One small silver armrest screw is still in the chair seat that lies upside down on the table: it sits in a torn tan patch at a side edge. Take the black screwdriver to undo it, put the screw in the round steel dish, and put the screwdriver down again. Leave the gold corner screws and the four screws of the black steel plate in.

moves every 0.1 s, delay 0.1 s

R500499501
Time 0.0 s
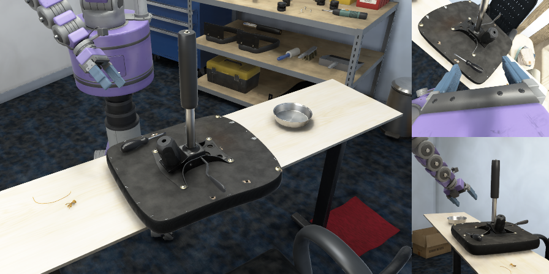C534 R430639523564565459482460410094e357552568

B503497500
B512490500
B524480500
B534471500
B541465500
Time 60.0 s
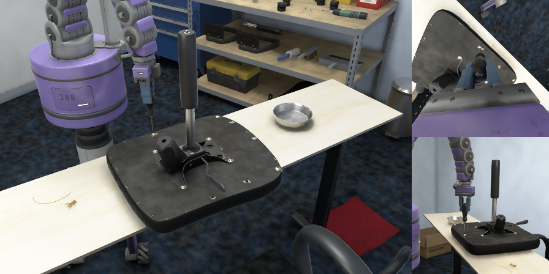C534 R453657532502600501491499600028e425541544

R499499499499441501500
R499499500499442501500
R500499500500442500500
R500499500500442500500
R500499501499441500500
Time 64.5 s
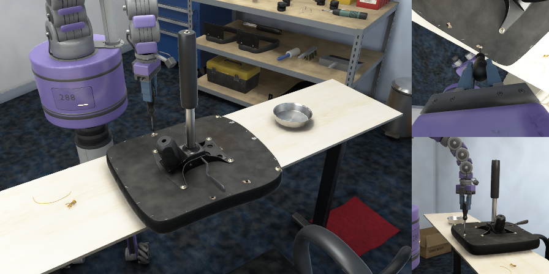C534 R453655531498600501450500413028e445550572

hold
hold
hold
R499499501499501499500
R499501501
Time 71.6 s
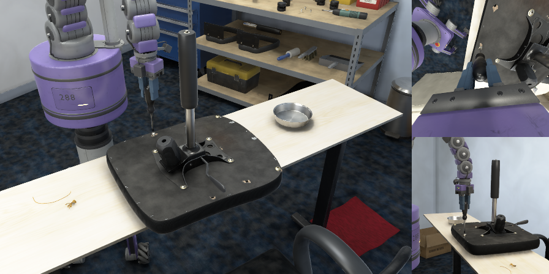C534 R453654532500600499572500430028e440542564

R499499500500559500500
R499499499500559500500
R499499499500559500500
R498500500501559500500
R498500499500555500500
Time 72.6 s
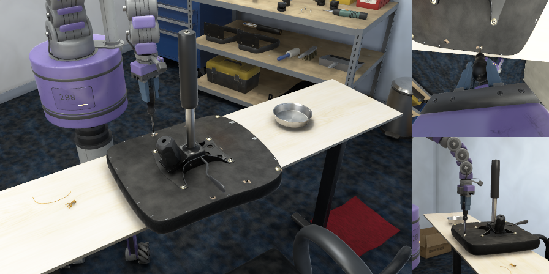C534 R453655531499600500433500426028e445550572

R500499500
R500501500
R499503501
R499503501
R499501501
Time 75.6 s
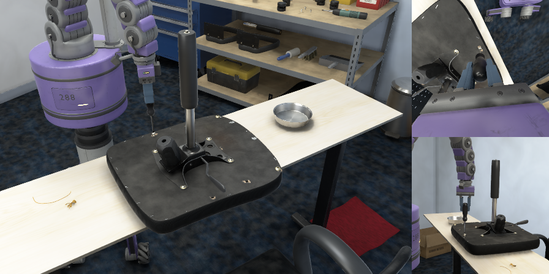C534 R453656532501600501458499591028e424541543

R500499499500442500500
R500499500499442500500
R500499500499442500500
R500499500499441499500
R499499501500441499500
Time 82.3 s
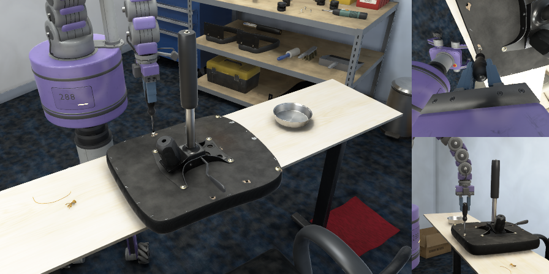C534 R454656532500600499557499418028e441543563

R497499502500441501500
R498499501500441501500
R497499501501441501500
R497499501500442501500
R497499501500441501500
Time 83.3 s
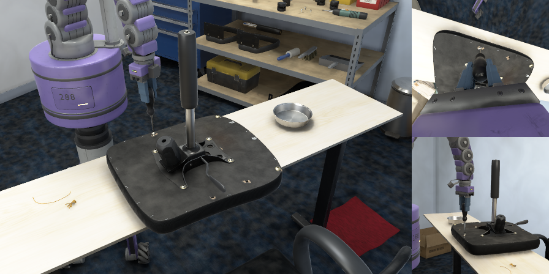C534 R453656532501600500533499594028e428540547

R498499499500442501500
R499499499500441501500
R499499500499441501500
R499499500499442500500
R500499500500442500500
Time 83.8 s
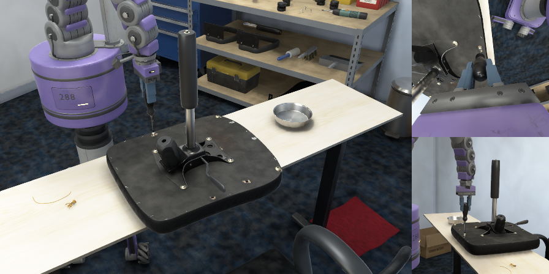C534 R453656531500600501431499572028e422542540

R500499500500442500500
R500499500500441500500
R500499501499441500500
R500499501499442500500
R500499502500442500500
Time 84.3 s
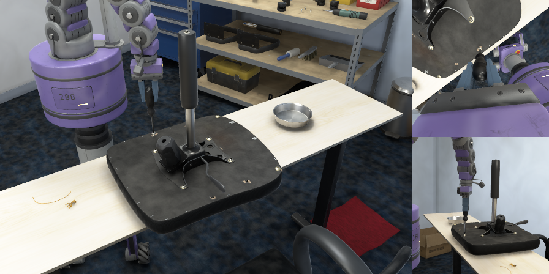C534 R454656531499600500404499472028e416547536

R500499502500445500500
R499499502500465500500
R499499501
hold
R499499501500500500500
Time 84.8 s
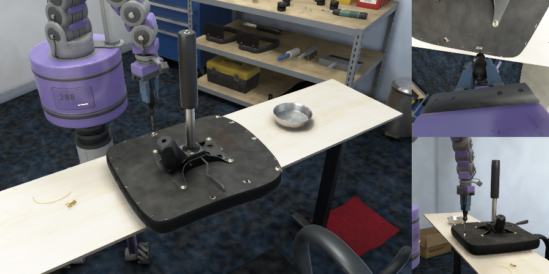C534 R454656531499600500439499421028e414549535

R499499501500501500500
R499496501500508500500
R498492501500518500500e498497501
R498492500500535499500
R498495500500551500500
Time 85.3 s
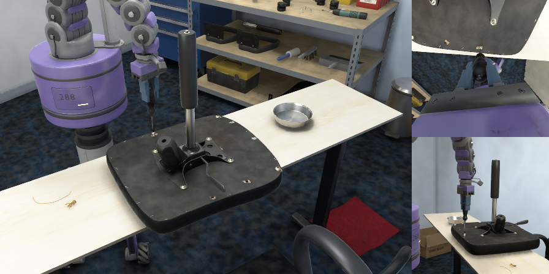C534 R454654532499600500425499434028e413547535

R498497500500558500500
R498498501499559500500
R497499501500559499500
R497499501500559500500
R498498502500559500500
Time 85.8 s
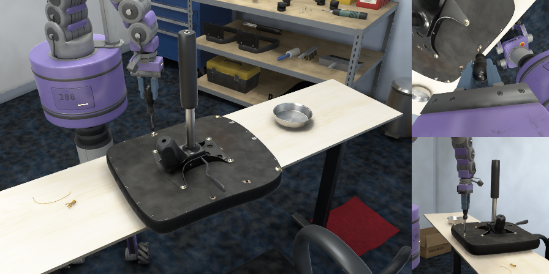C534 R453654531499600501406499535028e419542539

R498498503500559500500
R497498502500560499500
R498498502500559499500
R499498502500559500500
R499498502500559500500
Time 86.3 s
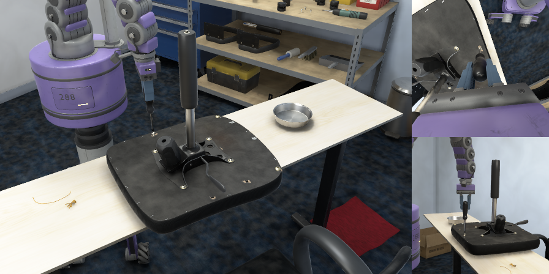C534 R452654532500600501489499599028e426539546

R499498502500559499500
R500498502500559499500
R500498502500560500500
R501498502500560500500
R501498501500559499500
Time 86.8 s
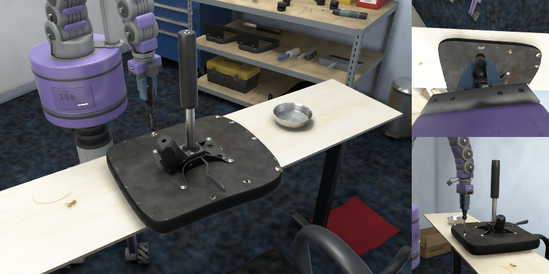C534 R452654532500600500585500553028e432538554

R501498501500558499500
R500498501500559500500
R500498501500559500500
R501499501500559499500
R500499500501559499500
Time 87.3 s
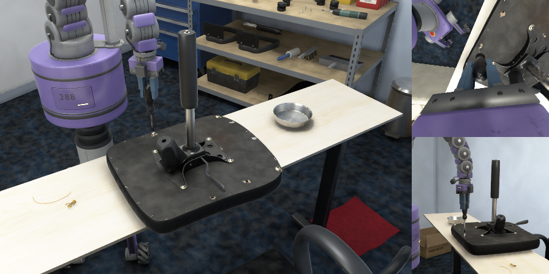C534 R453654532500600499586499449028e439540562

R500498499501559500500
R500498499500560500500
R499499501500559500500
R498499500500559500500
R497500499501560500500
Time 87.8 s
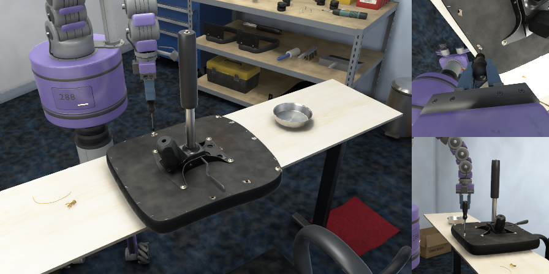C534 R454654531500600499492499400028e444546571

R498501499500555500500
R498500500500534500500
R499499501500512500500
hold
hold
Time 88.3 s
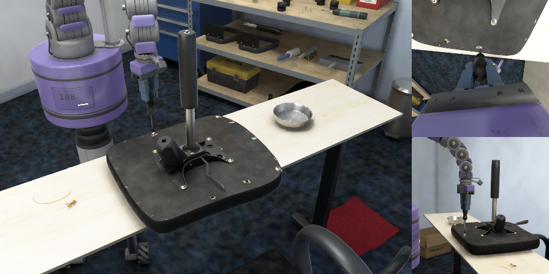C534 R453655531499600500434499425028e445549572

R499498501500500499500
R499498501500501499500
R499499501
R499501501
R499502501
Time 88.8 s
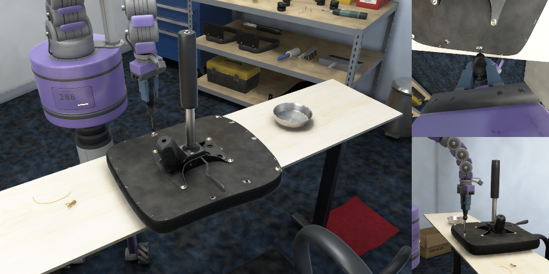C534 R453655531499600500433499426028e445549572

R499502501
R499501501
hold
hold
R499500501499488500500
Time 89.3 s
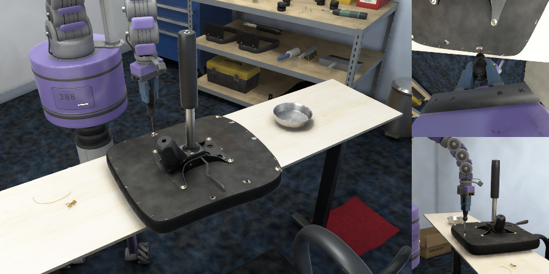C534 R453656531499600500433499426028e445550571

R499500502499474500500
R500499502500458500500
R499499502500447500500
R499499502500442500500
R498499502500442500500
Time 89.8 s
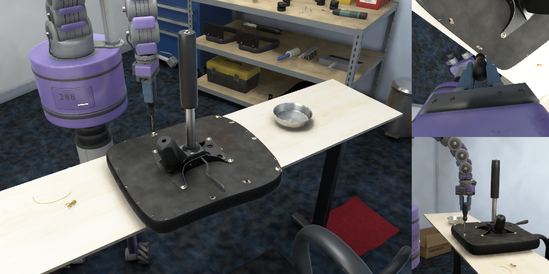C534 R454656531500600499506499400028e443546568

R498499502500441500500
R498499502501442500500
R498499502500441501500
R498499502500441501500
R497499502501441501500
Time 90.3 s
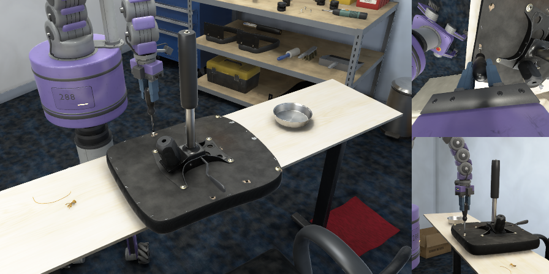C534 R453656532501600499592498460028e438541560

R497499501501442501500
R497499501501442501500
R497499501500441501500
R497499500500441501500
R497499500500441502500
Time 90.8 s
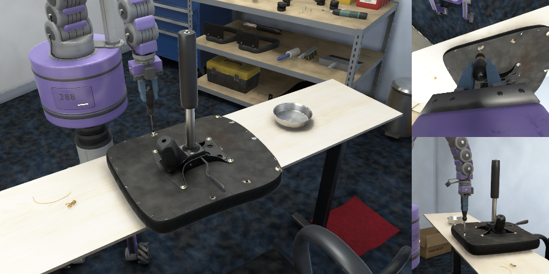C534 R453656532502600500578499563028e432539552

R498499499500441502500
R498499499500442501500
R498499499500442501500
R498499499500442501500
R499499499500441501500
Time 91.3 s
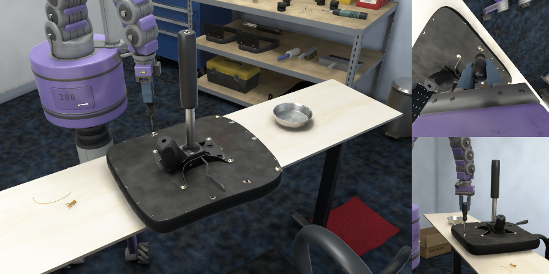C534 R453656532500600501480499598028e426540545

R499499499500442501500
R499499499500442500500
R499499499499441500500
R500499500499441500500
R500499500499442500500
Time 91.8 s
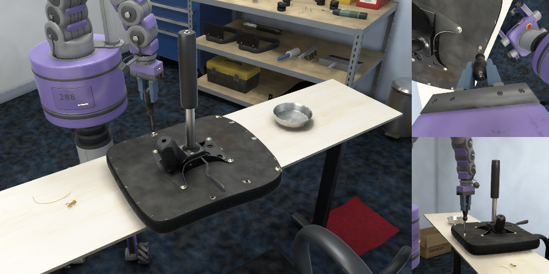C534 R453656531499600501404499527028e420543538

R500499500500441500500
R500499501500441500500
R500499501499441500500
R500499502499445500500e490512495
R499499501500466500500
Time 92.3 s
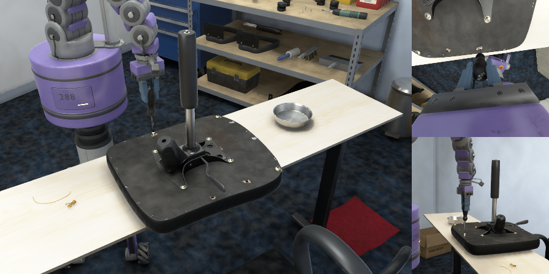C534 R454656531499600499430499428028e414549535

hold
hold
R499499501500500500500
hold
R499499501500501500500
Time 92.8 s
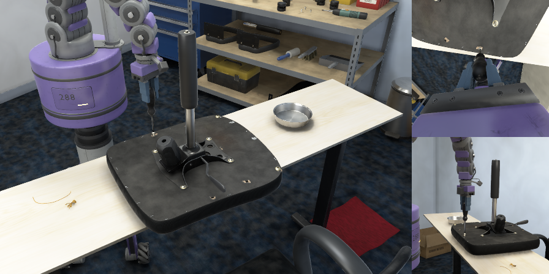C534 R454656531499600499439499421028e413549535

R499495500500508500500
R499492500500518500500
R498493501500535499500
R498495500500551499500
R497497500500558500500
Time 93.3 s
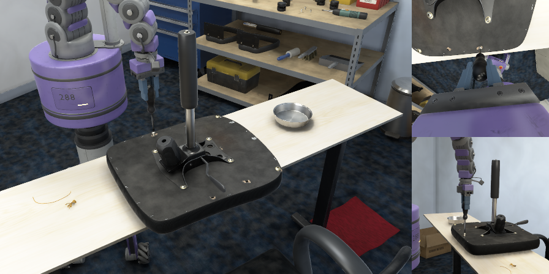C534 R454654531500600500408500460028e414546536

R498498501500559500500
R498498502500559500500
R497498501500559500500
R497499502500559500500
R498499502500559499500
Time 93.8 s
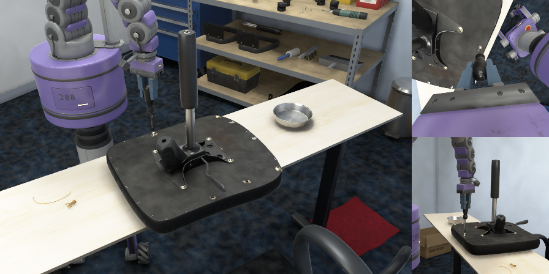C534 R453654531499600501423499564028e421541541

R497498503500559500500
R498498502500559500500
R499498502500559499500
R499498502500559499500
R498498502500559500500
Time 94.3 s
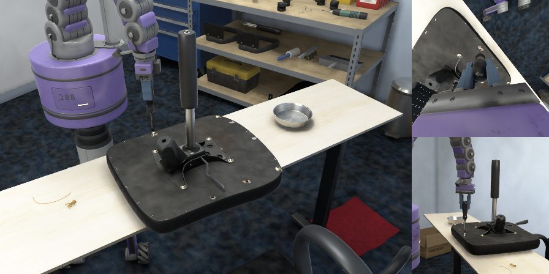C534 R452654532500600501523499597028e427538547

R500498502500559500500
R501498502500559500500
R501498502500559499500
R500498501500559499500
R500498501500559499500
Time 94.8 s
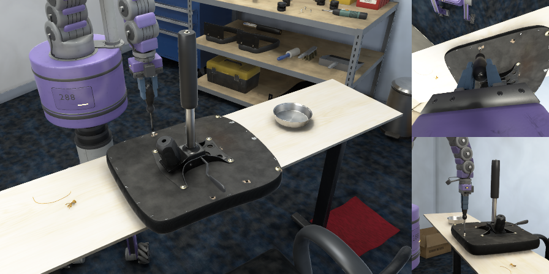C534 R453654532501600500597499523028e433538555

R501498501500559500500
R501498501501559500500
R500499501501560500500
R500499500500559500500
R500499500500559500500
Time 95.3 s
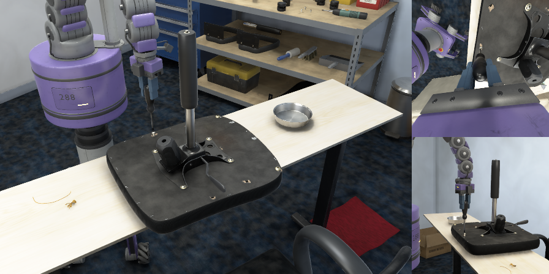C534 R453654532500600500564500423028e439541563

R499498500500559499500
R499499500500560500500
R499499499500560500500
R499500499500559500500
R498500499500555500500
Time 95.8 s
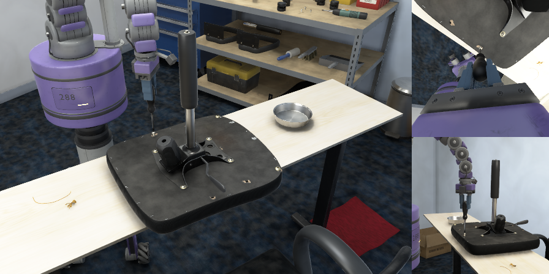C534 R454654531500600499460499409028e444547571

R498500500500535500500
hold
R499498501500502499500
hold
R499498501500500500500
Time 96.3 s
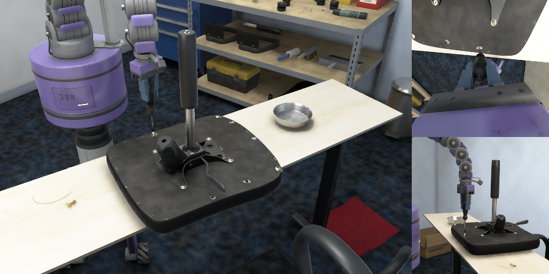C534 R453654531500600499433500426028e444548572

R499499501
R499501501
R499502501
R499502501
hold
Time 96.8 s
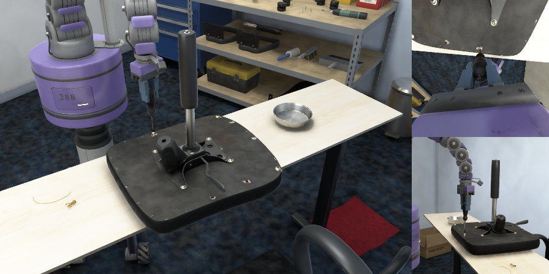C534 R454656531500600499433499425028e445549572

hold
R499499501500488500500
R499499501500474500500
R499499502500460500500
R499499502500449500500
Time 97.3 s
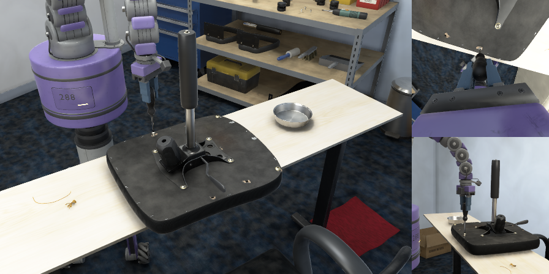C534 R454656531500600499463499407028e444547570

R499499502500443500500
R498499502500443500500
R498499503500443500500
R498499502500442501500
R498499502500442501500
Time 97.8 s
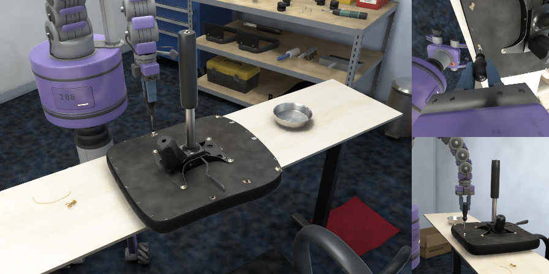C534 R453656532501600499564498423028e440542563

R497499501501443501500
R497499501501443501500
R497498501500443501500
R497498501500443501500
R498498500500442501500
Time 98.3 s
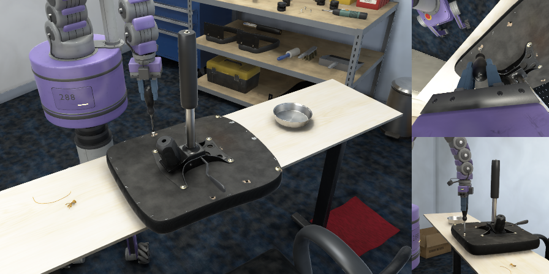C534 R453656532501600500598499519028e434539555

R498498500500442501500
R498498500499447501500
R498498500499467501500
R498498500500488501500
hold
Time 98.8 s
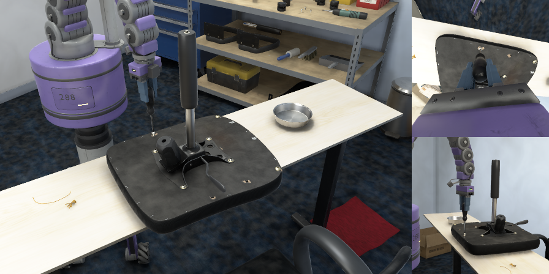C534 R453656532501600501560499580028e430539550

hold
hold
hold
R499496501500503501500
R499492501500507501500
R499487502499511500500
